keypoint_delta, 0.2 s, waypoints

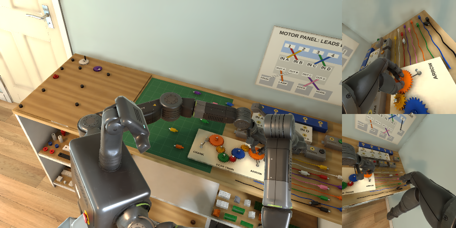R 392 735 549, 0 100 0, 87 0 49, 96, tips 15 -12 123, 21 106 124, 4 106 125, -13 107 122, -28 104 102. L 438 1018 760, 2 100 -3, -100 2 3, 8, tips 15 -34 124, 24 -57 125, 6 -58 125, -10 -43 56, -22 -42 51. Base. Camera 1058, 3 72 69, 100 -4 0

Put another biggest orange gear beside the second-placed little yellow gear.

R500500500 L500503500504501499495501499t500499500i500499500m500501500r500501500l501501501 B500500500
